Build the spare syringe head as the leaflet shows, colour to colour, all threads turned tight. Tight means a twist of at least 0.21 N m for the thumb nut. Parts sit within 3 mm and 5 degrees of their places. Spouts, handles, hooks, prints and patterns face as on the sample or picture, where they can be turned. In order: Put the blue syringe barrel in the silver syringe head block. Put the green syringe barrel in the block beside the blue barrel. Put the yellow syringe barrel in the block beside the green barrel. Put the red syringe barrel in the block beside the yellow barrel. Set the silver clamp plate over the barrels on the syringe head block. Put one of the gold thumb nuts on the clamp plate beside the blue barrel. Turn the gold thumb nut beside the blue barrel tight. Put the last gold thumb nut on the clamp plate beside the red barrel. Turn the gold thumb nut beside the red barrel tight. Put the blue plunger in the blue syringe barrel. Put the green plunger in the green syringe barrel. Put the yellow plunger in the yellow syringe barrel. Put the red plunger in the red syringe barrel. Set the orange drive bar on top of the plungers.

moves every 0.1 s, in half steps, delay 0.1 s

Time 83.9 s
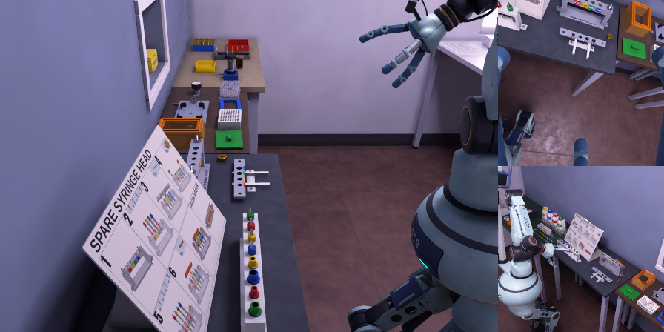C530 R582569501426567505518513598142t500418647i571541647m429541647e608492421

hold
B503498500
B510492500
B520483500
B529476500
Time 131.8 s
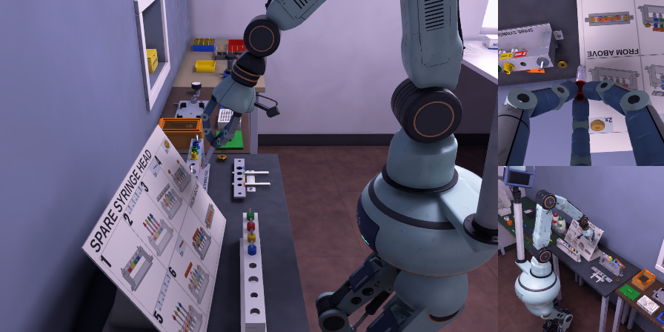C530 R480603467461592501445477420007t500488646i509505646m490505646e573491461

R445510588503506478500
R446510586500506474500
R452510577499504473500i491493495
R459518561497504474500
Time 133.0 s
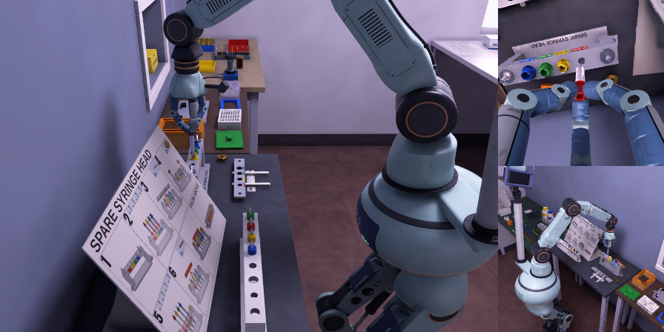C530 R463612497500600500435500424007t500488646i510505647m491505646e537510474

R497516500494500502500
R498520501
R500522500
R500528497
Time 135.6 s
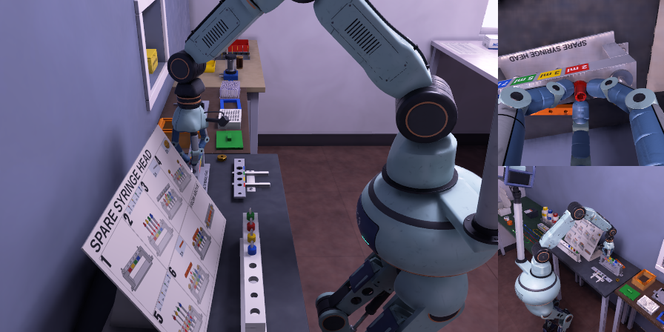C530 R463634497499600498435498424016t500483646i514508647m487507647e529518477

hold
Rt500499500
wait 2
R500490500t500498500i501501500m498501500
R500480500
R500472500m499501500
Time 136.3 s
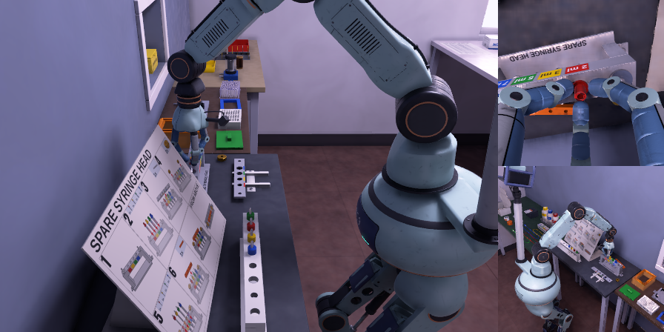C530 R463633497499600498435498424020t500482646i515509647m485509646e529518476

R501466502
R507466505500508500500
R515472509502518499500
R528484516502526499500
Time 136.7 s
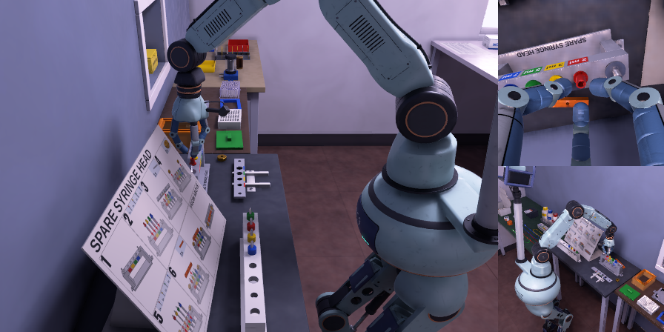C530 R463626498499600498433498426022t500481646i516509647m484509646e532514476

R543500525499532498500
R553518532499536498500
R559534535502536499500
R556546535502536499500
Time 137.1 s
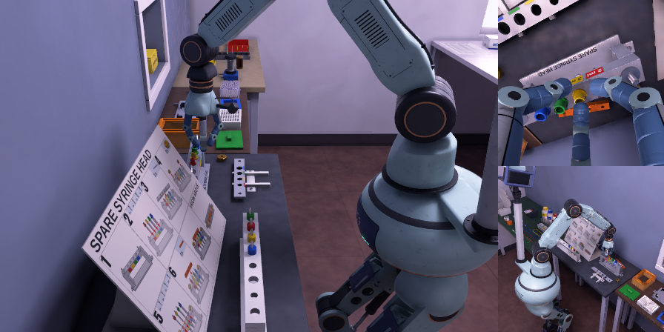C530 R472626503499600498417498444022t500481646i516509647m484509646e537511477

R553556532502536499500
R547556527502536499500
R539550523502536499500
R531542516502534499500
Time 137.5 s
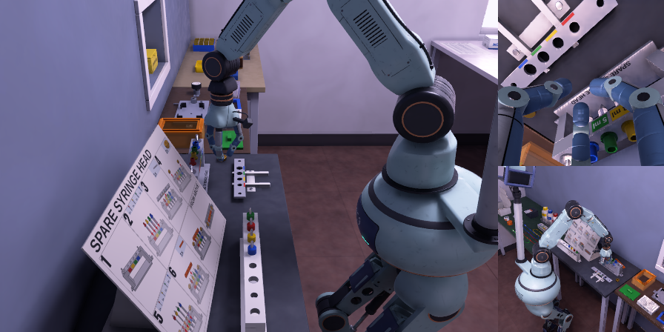C530 R484638510499600499405499468022t500481646i516510647m484509646e537512482

R523532513502534499500
R515522509500528500500
R509514505500522500500
R505506503
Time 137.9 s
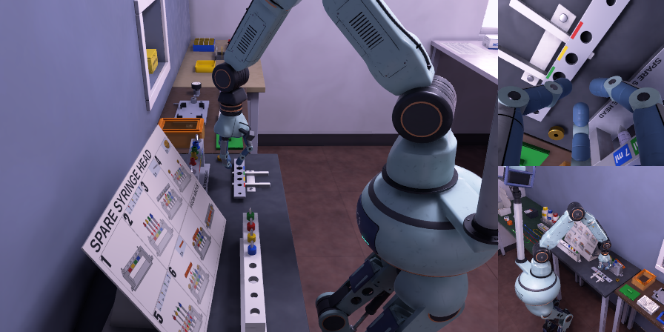C530 R489645513500600500400500493022t500481646i516510647m484509646e536514484

hold
R500500500500500500500
hold
Rt500497499
hold
Rt500496499
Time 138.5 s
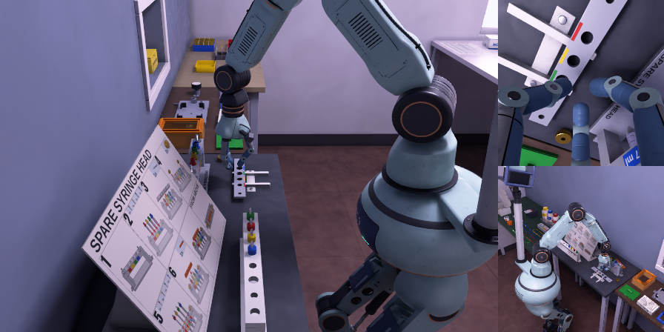C530 R490646513500600500400500498022t500480646i516510647m484509646e535514485

Rt500495500
Rt500494501
Rt500493501
Rt500493501
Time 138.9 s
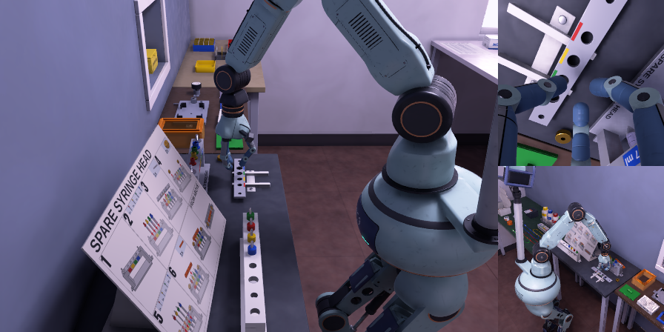C530 R490646513500600500400500498026t500474646i516510647m484509646e535514485

Rt500494500
Rt500494500
Rt500494500
Rt500493500
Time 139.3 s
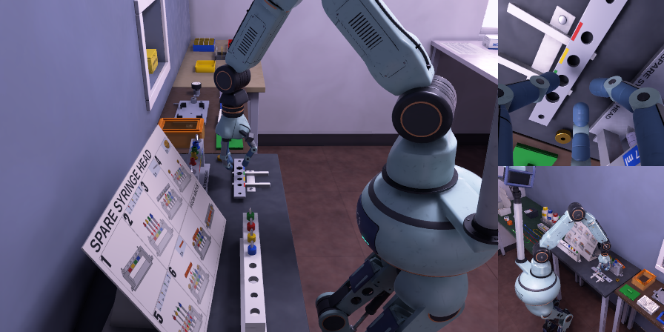C530 R490646513500600500400500498032t500466646i516510647m484509646e535514485

Rt500494500
hold
R500504500
R501522502
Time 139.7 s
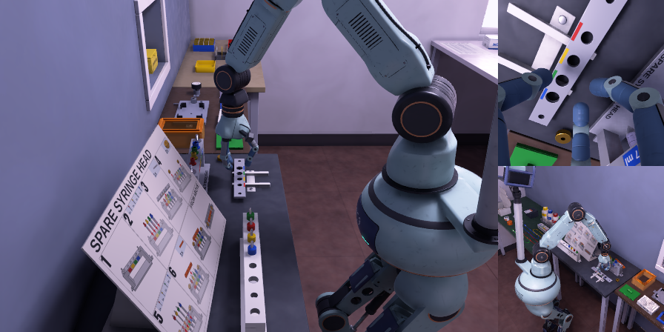C530 R490646513500600500400500498037t500459646i516510647m484509646e535514485

R504540505
R502542503
R501536502
R502526499
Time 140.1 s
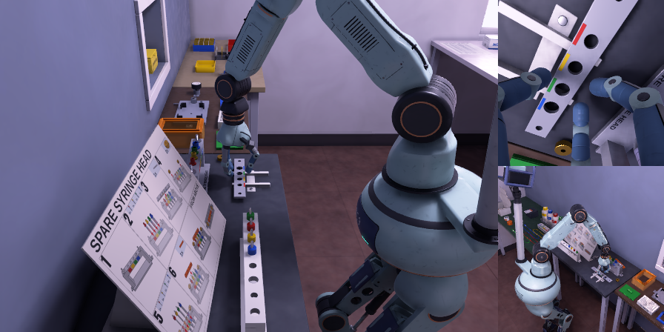C530 R490653514500600500400500498037t500459646i516510647m484509646e532518487

R500516500
R500510500
hold
hold
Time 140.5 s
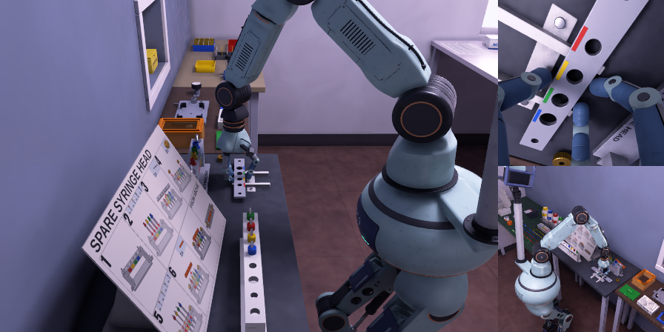C530 R490657513500600500400500498037t500459646i516510647m484509646e530521488

hold
R503500500
R504500499
hold
hold
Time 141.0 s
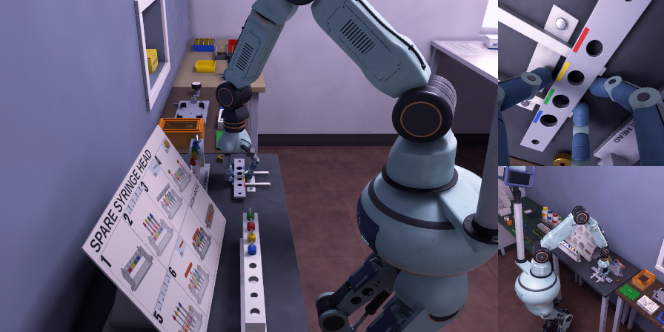C530 R491657513500600500400500498037t500459646i516510647m484510646e530520488

hold
Rt500503501
hold
Rt500504501
Rt500505500
Rt500505500
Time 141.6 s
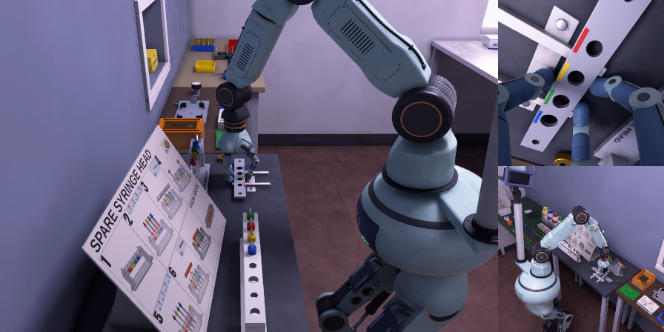C530 R491657513500600500400500498035t500462647i516510647m484510646e530520488

Rt500506499
Rt500506499
Rt500507499
Rt500507498
Rt500508498
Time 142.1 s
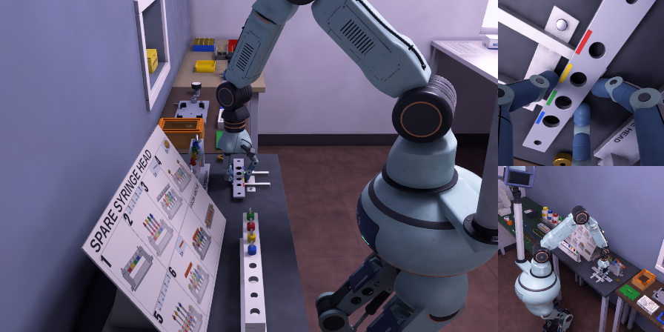C530 R491657513500600500400500498033t500466647i516511647m484511647e530520488

Rt500508498
hold
R501498502
R501492502
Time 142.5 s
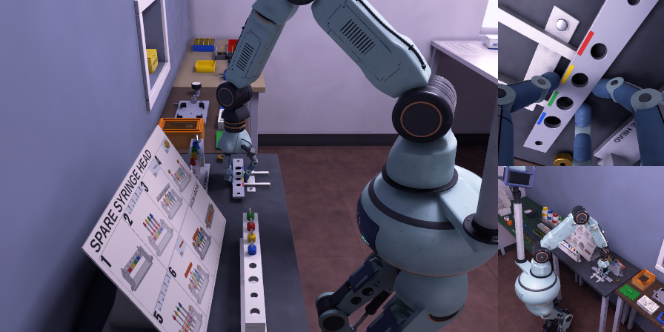C530 R491657513500600500400500498033t500468647i516512647m484512647e530520488

R500486500
R500478500
R500468500
R500456500
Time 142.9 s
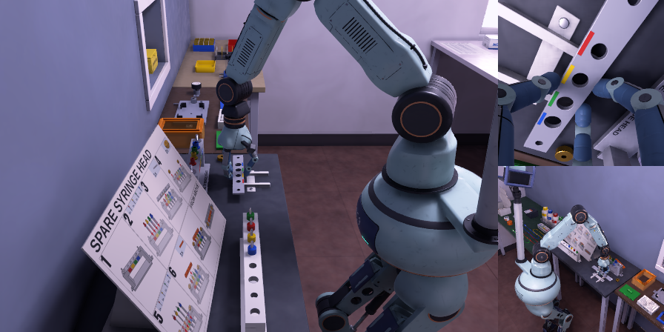C530 R491653514500600500400500498033t500468647i516513647m484512647e532519487

R499448498
R489442496
R477440493
R461442490
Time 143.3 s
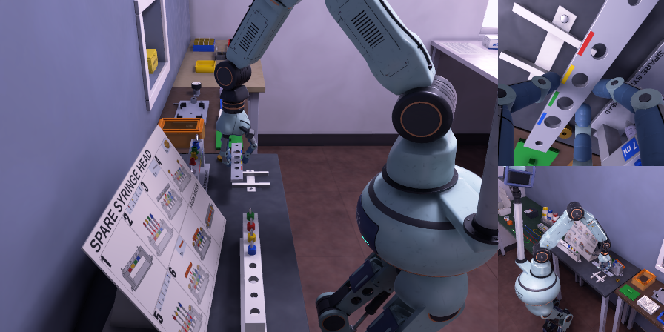C530 R489641513500600500400500498033t500468647i516513647m484512647e537513484

R449448487
R450456486
R458464490
R471476492
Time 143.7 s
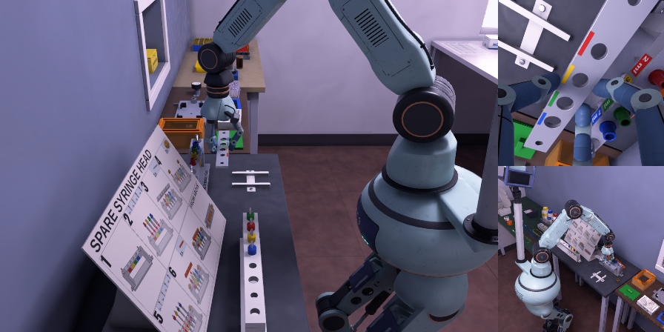C530 R479631510500600500400500498033t500468647i516513647m484513647e538510481

R482486494
hold
R497498500
hold
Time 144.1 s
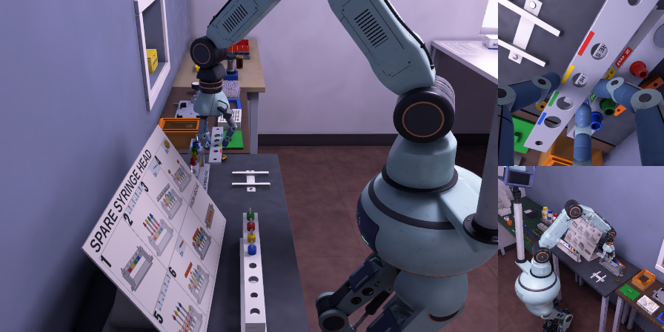C530 R476628509500600500400500498033t500468647i516513647m484513647e538511480

hold
R484500500500500503500
R467500501499500506500
R450502499
R442504498
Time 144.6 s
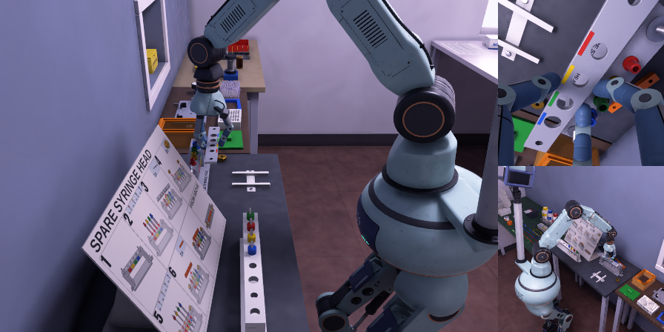C530 R472628509498600499400498498033t500468647i516513647m484513647e536512480

R448506498
R462506500
R479506499
R492508499
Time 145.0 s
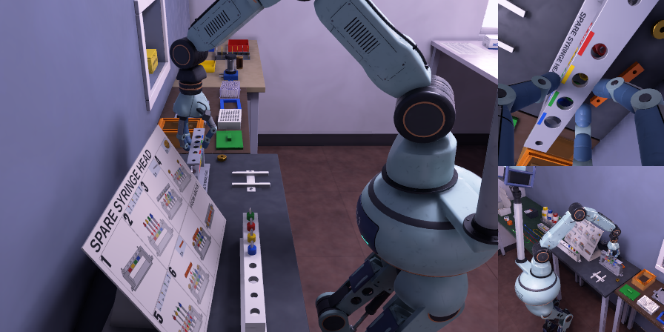C530 R461629509498600499400498498033t500468647i516513647m484513647e530518481

R500506500
R500506500
R500506500
R500504500
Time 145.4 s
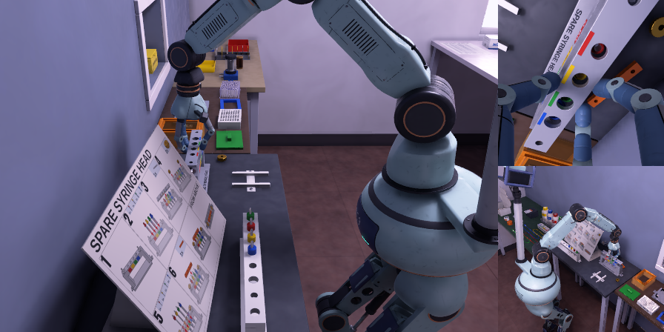C530 R460631509497600499400497498033t500468647i516513647m484513647e529519481

hold
hold
R500502500
R498504501
R498504501
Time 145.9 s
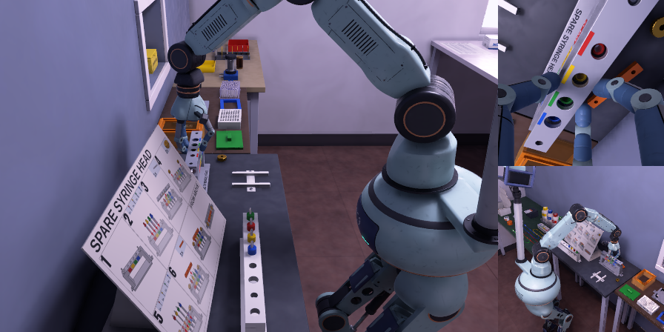C530 R460631509497600499400497498033t500468647i516513647m484513647e529520481

R500502500
hold
R502500499
hold
R503502500
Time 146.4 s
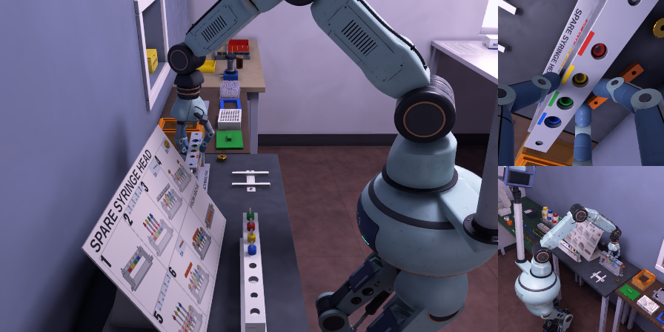C530 R460632509497600499400497498033t500468647i516513647m484513647e528520482

R501502502
R498500501
hold
hold
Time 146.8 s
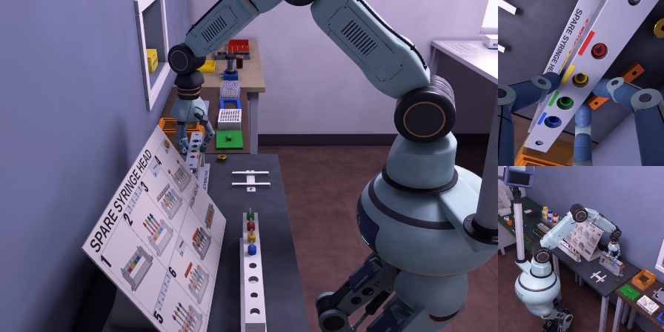C530 R460632509497600499400497498033t500468647i516513647m484513647e528520482

R500500500
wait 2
R500506500
R500510500
R500514500
R500514500
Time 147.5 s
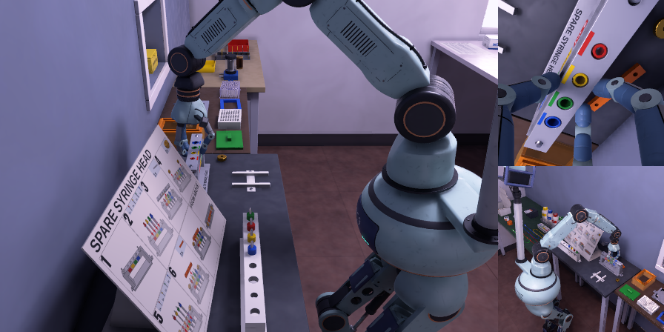C530 R460634509497600499400497498033t500468647i516513647m484513647e528521482

R500508500
hold
hold
Rt500502500i500498500m500498500
R500500500t500499500i499500500m500499500
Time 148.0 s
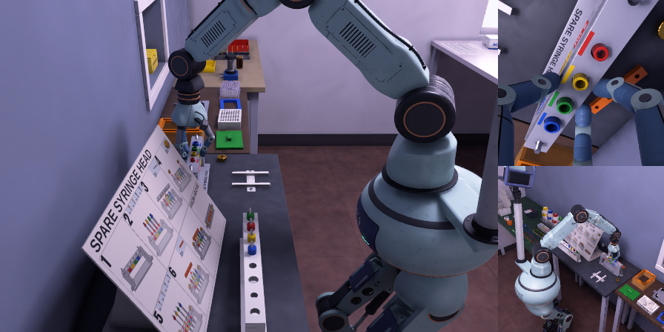C530 R460636509497600499400497498033t500468647i516513647m484513647e527521482

Rt500498500i502501500m498501500
Rt500496500i504502500m496502500
Rt500491499i515507499m485508499
Rt500491499i515506499m485507499
Rt500498499m489504499
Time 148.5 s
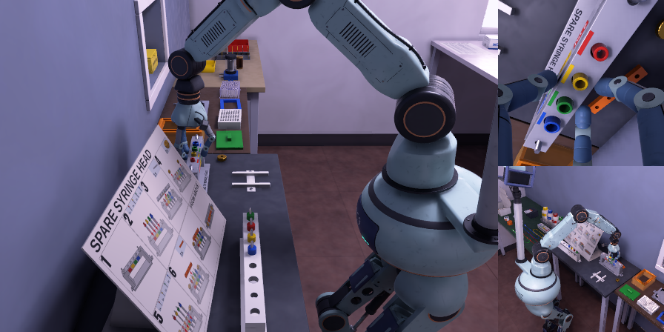C530 R460636509497600499400497498043t500463647i521515647m479515647e527521482

Rt500504500i505501500m495501500
hold
hold
Rm500499500
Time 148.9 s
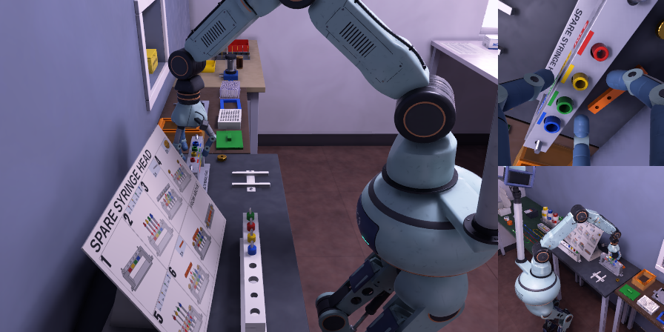C530 R460636509497600499400497498059t500462647i532519647m468519646e527521482

hold
hold
R500488500t500505500i496497500m504498500
R500476500m504498500
R500466500t500505500i495497500m504498500
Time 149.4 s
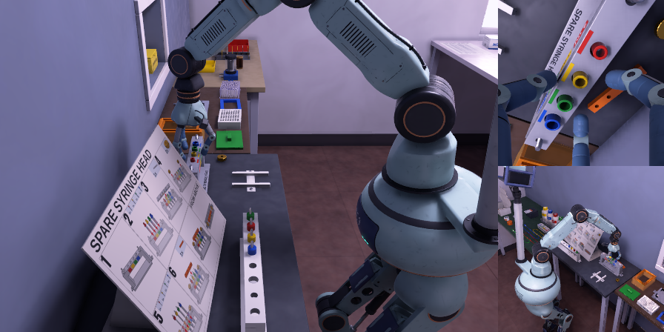C530 R460634509497600499400497498054t500466647i530518647m470518646e527521482

R501462502t500504500i496498500m504498500
R505464506500492500500t500502499i498499499m502499499
R507468515500484500500t500506498i493496497m506496498
R515474529500474500500t500502500i498499500m501499500
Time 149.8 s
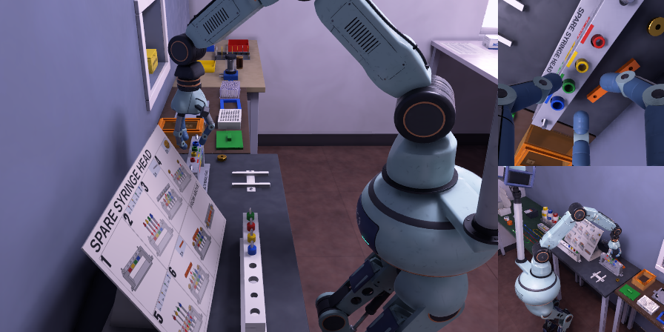C530 R461626510497600499400497494045t500470646i526515646m474516646e530518481

R522482544500468500500t500504499i495497499m504497499
R529492556502466499500t500498501i503501501m498501501
R534502565502466499500i502501501m499500501
R535514567502466499500
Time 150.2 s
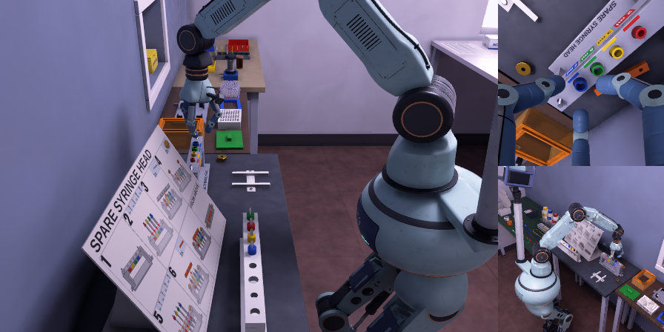C530 R466623520498600499405497470039t500473646i523513646m476514646e534516484

R535524567502466499500
R533532563502466499500
R529540559502466499500
R526548551502466499500
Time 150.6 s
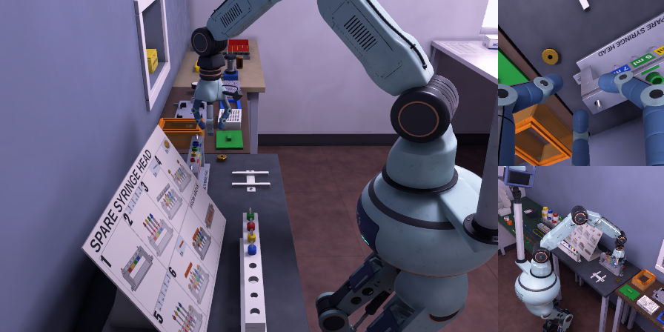C530 R474629535499600499416498446042t500471646i525514647m475514646e535518492

R521552542502466499500
R516554533500466500500
R512552521500466500500
R506542511503466500500
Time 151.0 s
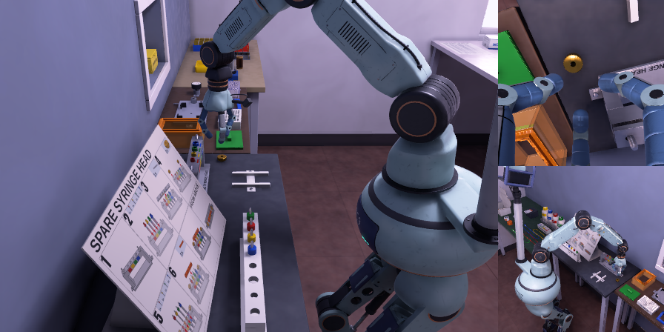C530 R478640543499600499433499426042t500471646i525514647m475514646e533524499

R504532505503466500500
R501522502502472499500
R500514500500480500500
R500508500500490500500
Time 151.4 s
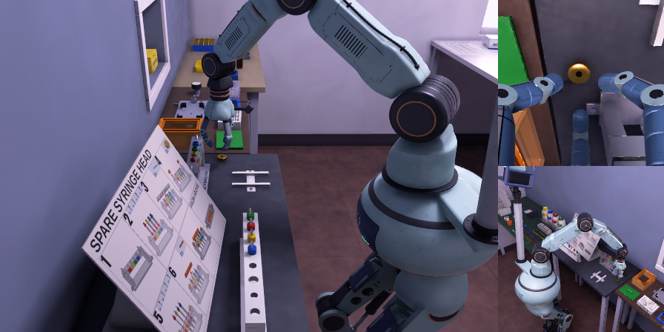C530 R479647545500600500451500413042t500471646i525514647m475514646e530528501

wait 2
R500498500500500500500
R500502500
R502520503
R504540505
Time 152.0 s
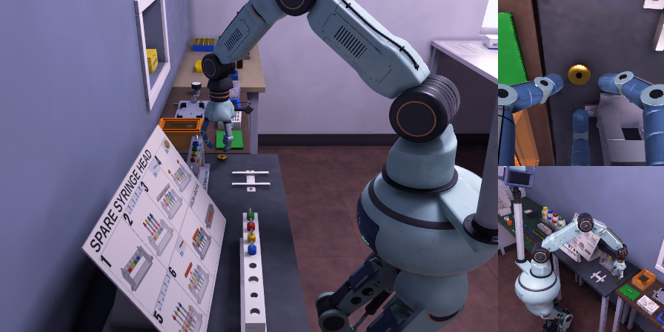C530 R479647545500600500454500411042t500471646i525514647m475514646e530528501

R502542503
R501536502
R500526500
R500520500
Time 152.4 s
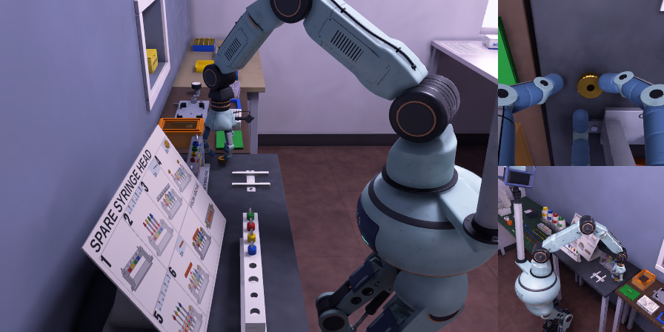C530 R480655545500600500454500411042t500471646i525515647m475514646e528533504

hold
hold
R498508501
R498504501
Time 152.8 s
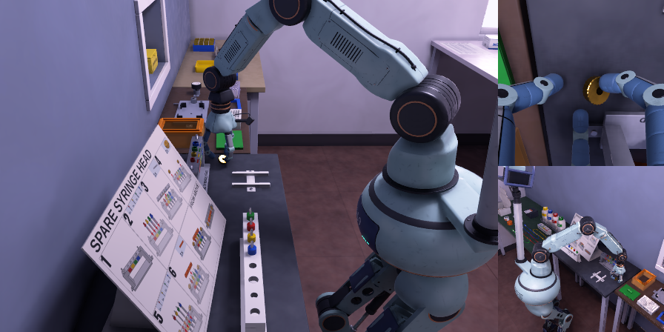C530 R480657545500600499454499411043t500471646i526515645m475514646e527534504

R498500504i499500502
R498498504
R497498505
R497496505
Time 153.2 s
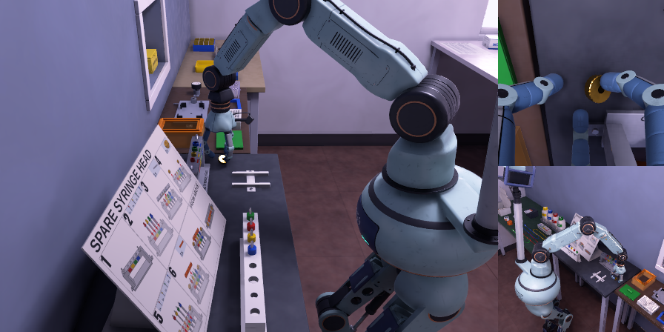C530 R479656546500600499454499411043t500471646i527515647m475514646e528534504

R498492504i497498500
R498486501
R501482494i499499499
R503480488i500500499
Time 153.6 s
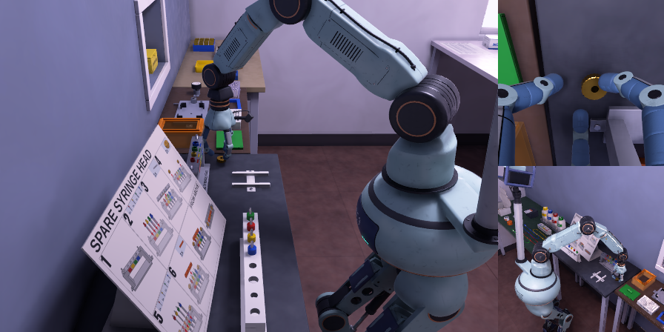C530 R479654546500600500454500411042t500471646i525514648m475514646e528533504

R503484482
R503488485
R503494490
hold
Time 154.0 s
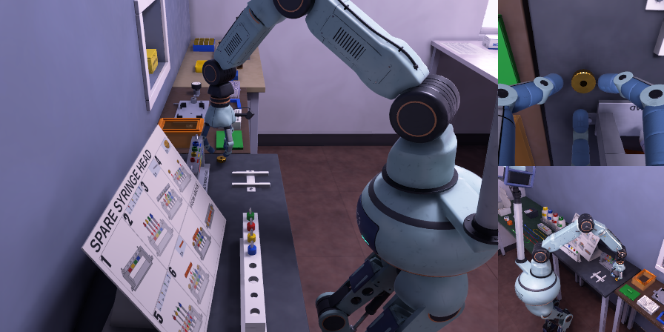C530 R480651543500600500454500411042t500471646i524514647m475514646e529529501

hold
hold
R498512501
R498524501
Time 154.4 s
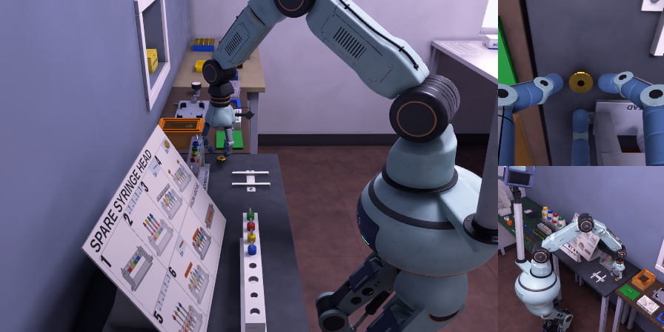C530 R480651543500600500454500411042t500471646i525514647m475514646e529529501

R498528501
R500528500
R500522500
R500516500
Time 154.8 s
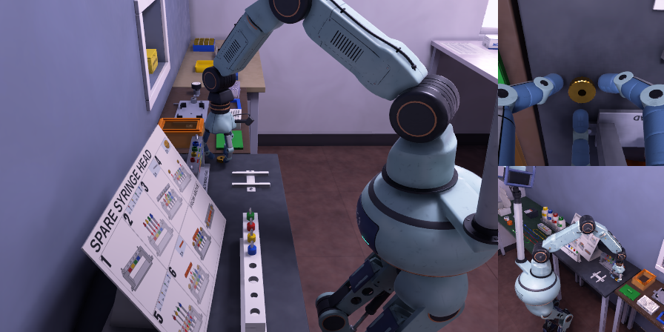C530 R479657543500600500454500411042t500471646i525514647m475514646e527533503

hold
hold
hold
Rt500505500i496497500m504498500
hold
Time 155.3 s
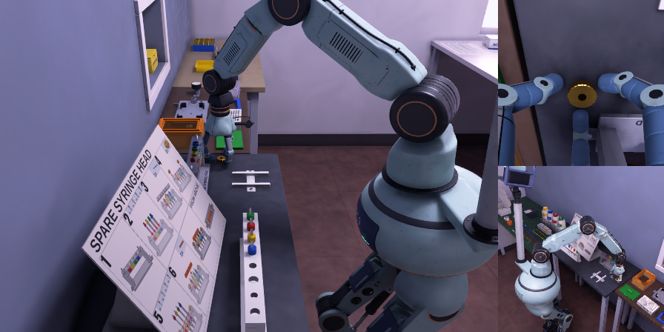C530 R479658543500600500454500411042t500471646i525514647m475514646e527534503

Rt500505500i495497500m504498500
Rt500505500i495498500m504498500
Rt500505500i495498500m504498500
Rt500505500i495497500m504498500
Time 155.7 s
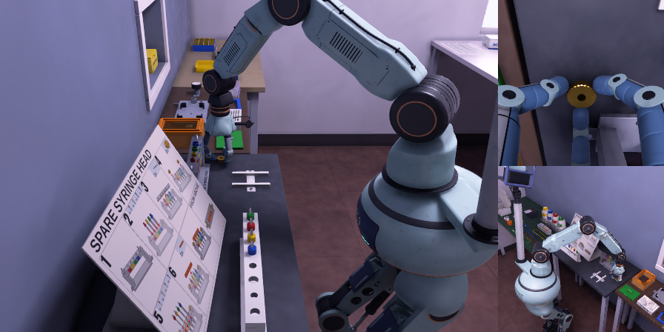C530 R479658543500600500454500411029t500478646i519511647m480512647e527534503

Rt500501500i499499500m501500500
Rt500505498i492495496m508496497
Rt500511494i485491491m515492492
Rt500515492i480489488m519489489
